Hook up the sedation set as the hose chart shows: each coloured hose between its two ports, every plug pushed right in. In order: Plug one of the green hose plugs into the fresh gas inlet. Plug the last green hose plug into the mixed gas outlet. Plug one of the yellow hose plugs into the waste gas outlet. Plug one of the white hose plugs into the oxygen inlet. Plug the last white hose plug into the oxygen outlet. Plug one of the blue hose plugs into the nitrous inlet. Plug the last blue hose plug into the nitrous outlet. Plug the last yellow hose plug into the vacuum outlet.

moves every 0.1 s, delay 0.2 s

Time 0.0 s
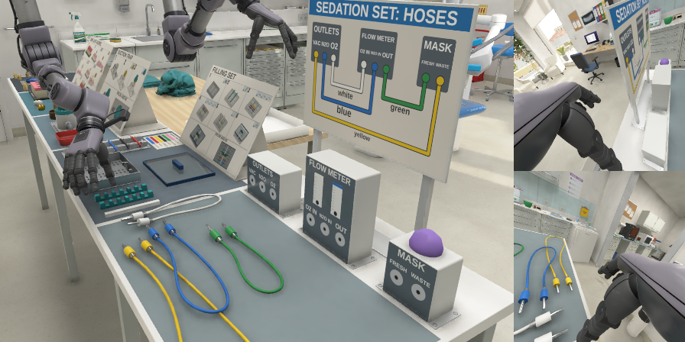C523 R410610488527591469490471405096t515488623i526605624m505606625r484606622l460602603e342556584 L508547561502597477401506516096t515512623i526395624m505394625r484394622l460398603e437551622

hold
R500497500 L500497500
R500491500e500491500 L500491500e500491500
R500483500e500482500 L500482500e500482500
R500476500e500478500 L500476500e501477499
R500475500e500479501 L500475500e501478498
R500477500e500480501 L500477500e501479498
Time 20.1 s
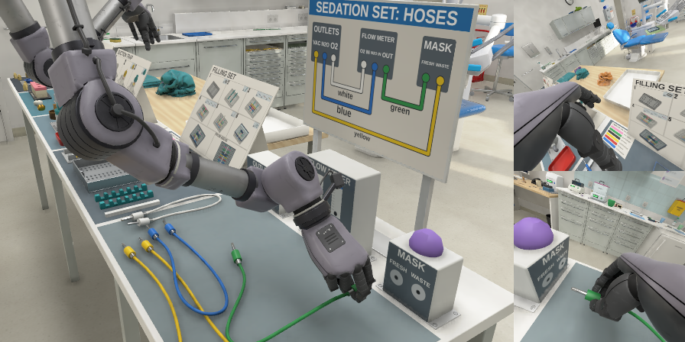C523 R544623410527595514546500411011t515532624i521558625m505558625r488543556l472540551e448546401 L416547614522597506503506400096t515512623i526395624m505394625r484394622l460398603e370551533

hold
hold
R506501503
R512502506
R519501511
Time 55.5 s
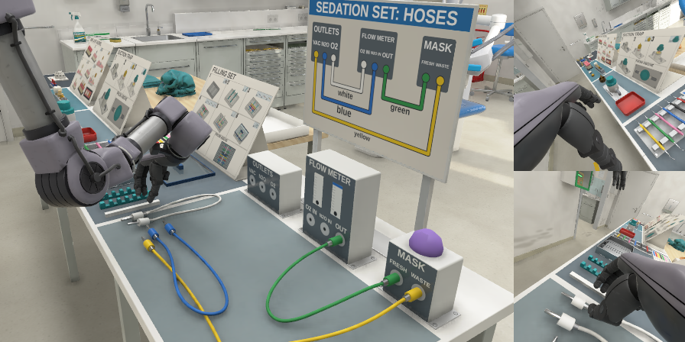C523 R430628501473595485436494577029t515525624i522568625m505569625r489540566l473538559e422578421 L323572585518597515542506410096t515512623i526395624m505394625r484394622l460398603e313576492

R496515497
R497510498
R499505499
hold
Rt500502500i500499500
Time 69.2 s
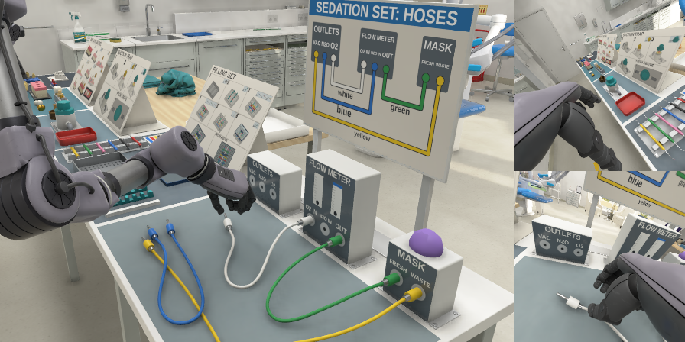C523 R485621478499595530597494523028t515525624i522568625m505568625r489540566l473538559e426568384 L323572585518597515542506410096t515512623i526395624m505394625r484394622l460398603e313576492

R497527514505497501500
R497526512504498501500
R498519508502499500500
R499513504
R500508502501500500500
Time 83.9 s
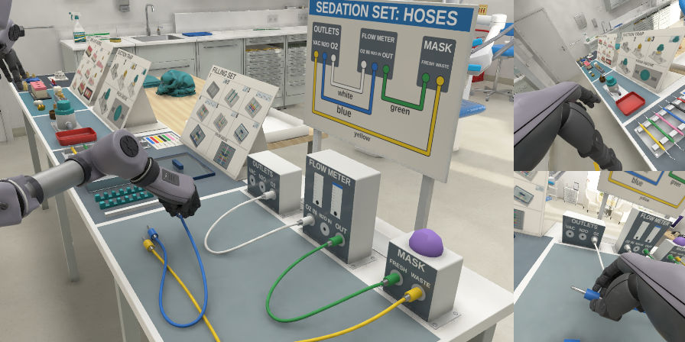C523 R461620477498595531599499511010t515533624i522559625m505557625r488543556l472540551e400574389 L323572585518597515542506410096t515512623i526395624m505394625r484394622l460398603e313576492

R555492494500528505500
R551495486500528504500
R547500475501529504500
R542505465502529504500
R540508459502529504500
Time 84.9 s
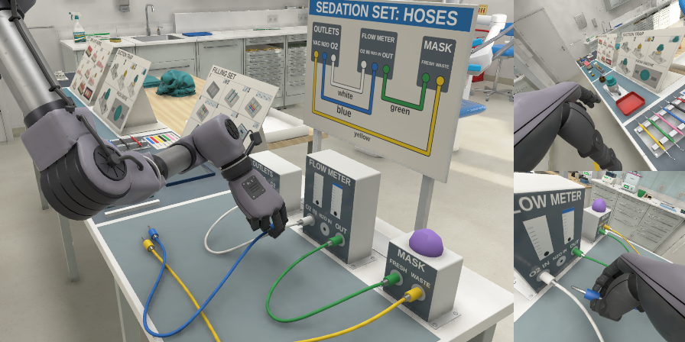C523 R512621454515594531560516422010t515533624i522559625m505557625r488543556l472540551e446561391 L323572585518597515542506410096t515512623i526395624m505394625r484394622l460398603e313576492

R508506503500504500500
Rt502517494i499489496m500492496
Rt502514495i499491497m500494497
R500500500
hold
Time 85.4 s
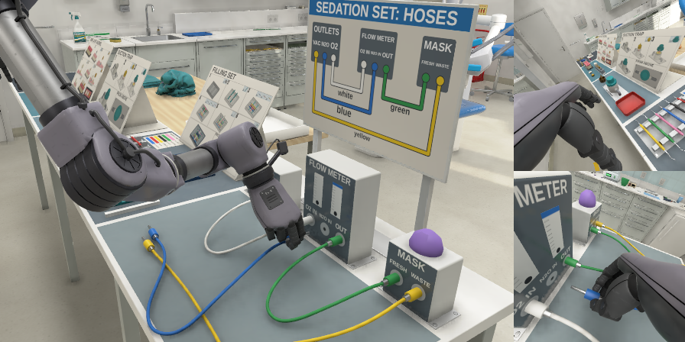C523 R518624453518594530551517416010t514533624i522559625m505557625r488543556l472540551e447562396 L323572585518597515542506410096t515512623i526395624m505394625r484394622l460398603e313576492

R503500502
R507500504
R513501508
R519501511500500501500
R519501512
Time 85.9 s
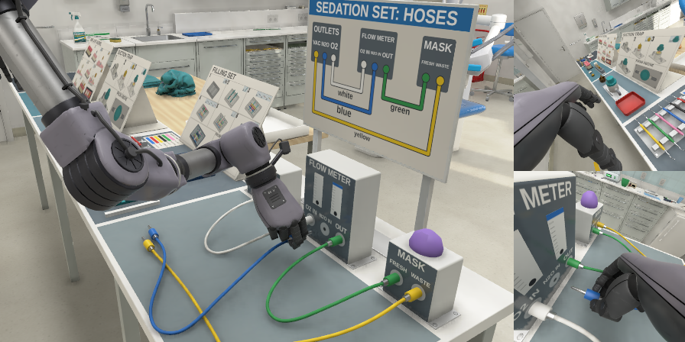C523 R521624455517594530551517416011t514533624i522559625m505558625r488543556l472540551e448563399 L323572585518597515542506410096t515512623i526395624m505394625r484394622l460398603e313576492

R516500509t502515495m500493497
R510500506t502518494i499489496m500492496
R507500504t502515495i499490497m500493497
Rt502514496i499491497m500494497
R501500501
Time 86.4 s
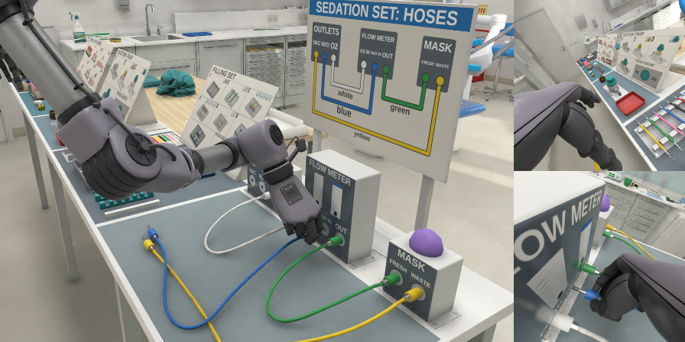C523 R528625459517594530551518416010t514533624i522559625m505557625r488543556l472540551e450564408 L323572585518597515542506410096t515512623i526395624m505394625r484394622l460398603e313576492

hold
hold
R504499503t502517494i499489496m500493497
R507498506t502521492i499487495m500491496
R509496508501500499500t503524491i499486495m500490495
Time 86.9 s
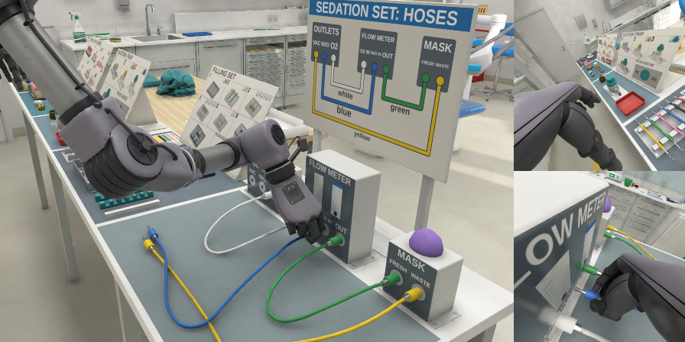C523 R529625460517594530550518415011t514533624i522559625m505557625r488543556l472540551e451564409 L323572585518597515542506410096t515512623i526395624m505394625r484394622l460398603e313576492

R510495509t504526489i499485494m500488494
R509496509501501499500t505529487i499483492m500486493
R510495510501501498500t505530486i499482492
R511494511
R512493512t506530486i499483493m500485492
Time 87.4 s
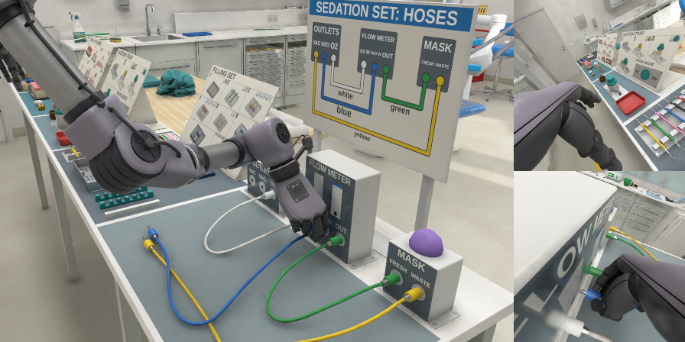C523 R531624462517594529549518414009t513534623i521559625m505558625r488543556l472540551e451564414 L322572584517597514542506410096t515512623i526395624m505394625r484394622l460398603e313576492

R513494512502500498500
R513495512
hold
hold
hold
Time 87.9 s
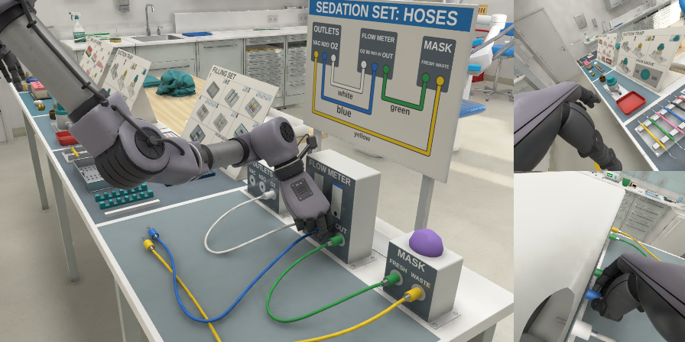C523 R533624463518594529548517414009t513535623i522559625m505558625r488543556l472540551e452564417 L322572584517597514542506410096t515512623i526395624m505394625r484394622l460398603e313576492

hold
R508495508t503516494i499491497m500492496
R506496506501498499500t500499500i500499500m500499500
R505497504i500501500m500501500
R503498503
R501499501501498499500t500500499i500501500m500501500
R500500499500498500500t500499500m500501500
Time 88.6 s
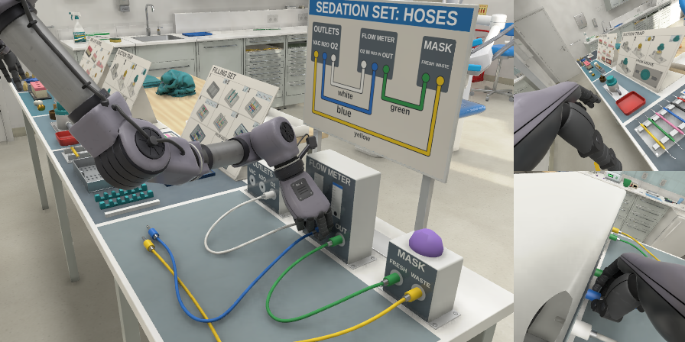C523 R534624463517594529549517415013t513533623i522561626m505559625r488543556l472540551e452564416 L322572585517597514542506410096t515512623i526395624m505394625r484394622l460398603e313576492

R498495498500498500500t500495500i500504500m500505500
R495489497500497500500t501492501i501508500m500510500r500498505l500499504
R487483495499492499500t502494501i501507500r500499505
R476481495498486499500i500503500m500504500r500499505l500499504
R462486498497479499500r500499505l500499505
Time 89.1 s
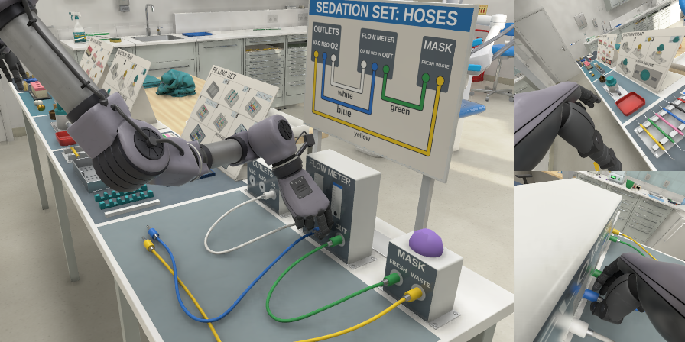C523 R532621462517594530553517417025t513527624i522567626m505567625r488542558l472539553e452563408 L323572585518597515542506410096t515512623i526395624m505394625r484394622l460398603e313576492

R450493501497473498500m500499500r500499505
R441498503497468497500r500499504l500499503
R438501504498466497500
R438502504499465497500l500500501
R438502504499465496500
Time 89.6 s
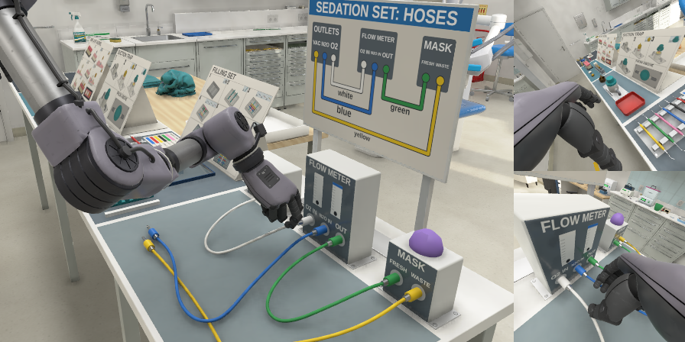C523 R507616462507595530585510449029t514525624i522569626m505569625r489540565l473538559e442561385 L323572585518597514542506410096t515512623i526395624m505394625r484394622l460398603e313576492

R438502504499465495500
R437502505500465496500
R438502505501465496500
R438502504502465496500
R444504504502469496500
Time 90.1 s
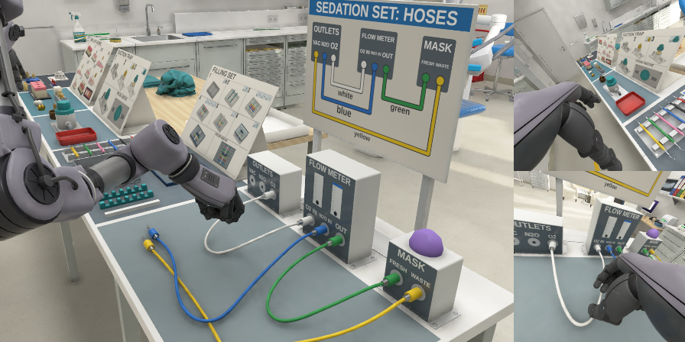C523 R473617464496596529599501511029t514525624i522569626m505569625r489540566l473538559e418561370 L323572585518597515542506410096t515512623i526395624m505394625r484394622l460398603e313576492

R451506505502472497500
R466506506502480498500
R481506505502488499500
R492504503
hold
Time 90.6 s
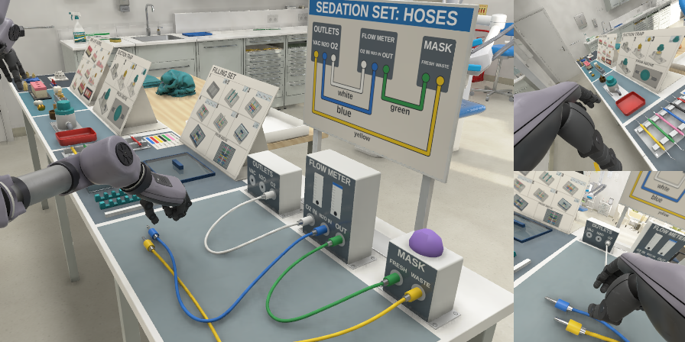C523 R448619466489596527583494555028t514525624i522569626m505569625r489540566l473538559e398561367 L323572585518597515542506410096t515512623i526395624m505394625r484394622l460398603e313576492

hold
hold
R498507504
R495515509
R492523515
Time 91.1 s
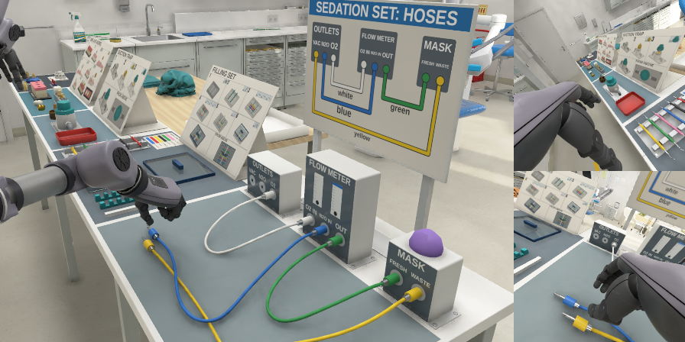C523 R447620466488595528582494557028t514525624i522569626m505569625r489540566l473538559e396562368 L323572585518597515542506410096t515512623i526395624m505394625r484394622l460398603e313576492

R491526518
R492524515
R494520509
R497514504
R499509502
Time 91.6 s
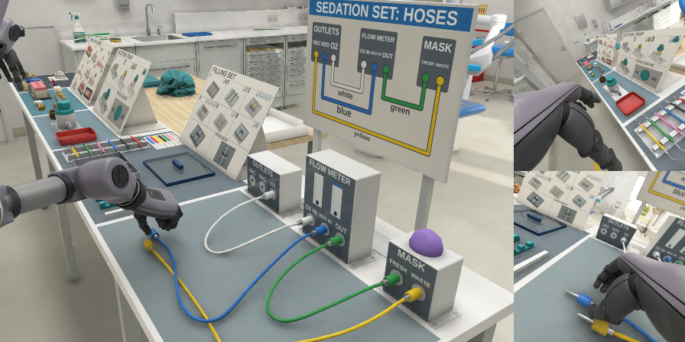C523 R443632474488595528582494557028t514525624i522569626m505569625r489540566l473538559e387568380 L323572585517597515542506410096t515512623i526395624m505394625r484394622l460398603e313576492

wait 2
R499501500
Rt501500500
Rt501501500i500497500m500499500
R500501500t500504500i499494500m500495500
hold
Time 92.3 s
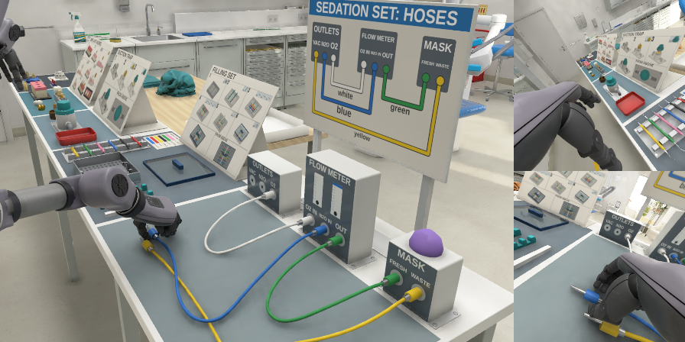C523 R443635475488595528582494557028t515525624i522568626m505568625r489540566l473538559e387569381 L323572585518597515542506410096t515512623i526395624m505394625r484394622l460398603e313576492

Rt500504500i499494499
Rt500504500i499494499m500496500
Ri499495500m500496500
Rt500499500i500501500m500496500
Rm500496500
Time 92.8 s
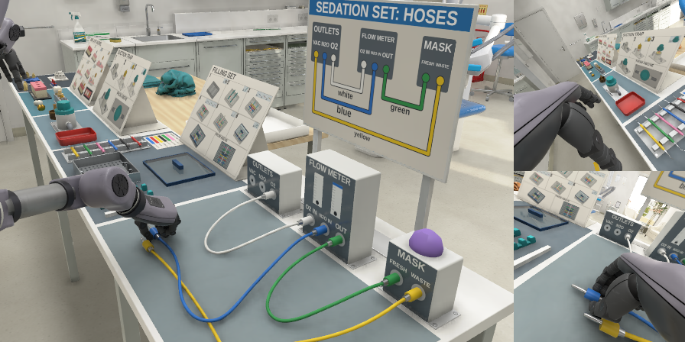C523 R443635475488595528582494557017t515530624i522560625m505563625r489540566l473538559e387569381 L323572585518597515542506410096t515512623i526395624m505394625r484394622l460398603e313576492

Rm500496501
Rm500496500
Rm500496500
Rm500495500
Rt500504500i500499500m500499500
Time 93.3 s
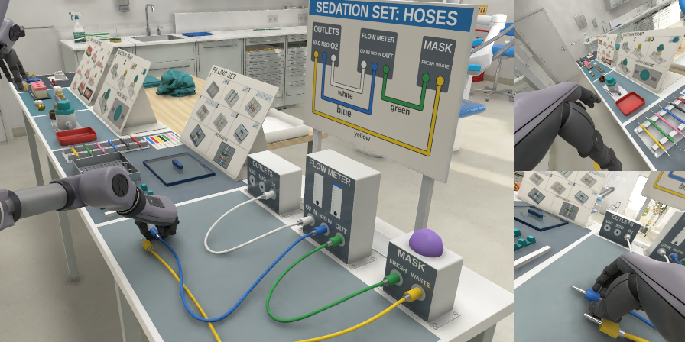C523 R443635475488595528582493557016t515529624i522562625m505558625r489540566l473538559e387569381 L323572585518597515542506410096t515512623i526395624m505394625r484394622l460398603e313576492

Rt501514497i500495499m500496498r500500498l500500498
Rt502522493i499491497m500493496r500500497
Rt502522492i499491497m500490495l500500497
Rt502521492i499489496m500488494r500500497
Rr500500497l500500498
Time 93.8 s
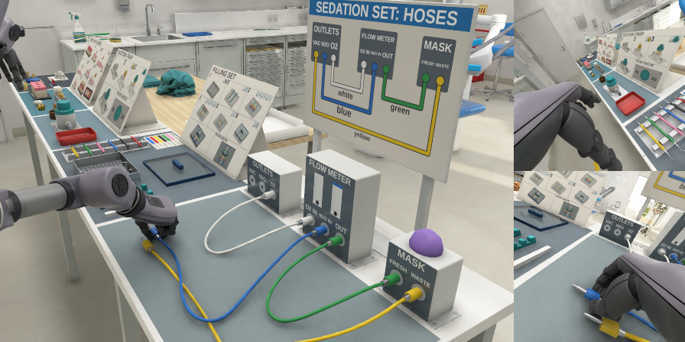C523 R443635475488595528582493557011t515533624i522560625m505557625r489540564l473538558e387569381 L323572585518597515542506410096t515512623i526395624m505394625r484394622l460398603e313576492

Rl500500498
Rr500500497l500500498
hold
R499500499r500501497l500501498
R500496498
